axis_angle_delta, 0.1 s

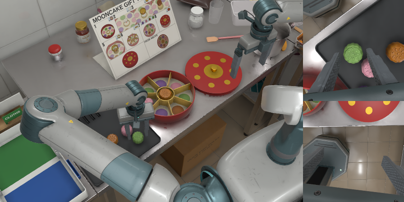R 440 -282 248, 0 0 -100, 0 -100 0, 128. L 499 168 47, 0 0 -100, 28 96 0, 58. Camera -117 444 1159, 53 -29 -80, -49 -87 0

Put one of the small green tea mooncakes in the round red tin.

right position: 0.0 0.0 0.0; rotation: 0.45 0.10 -0.89 0.1
left position: 0.1 0.0 -0.3
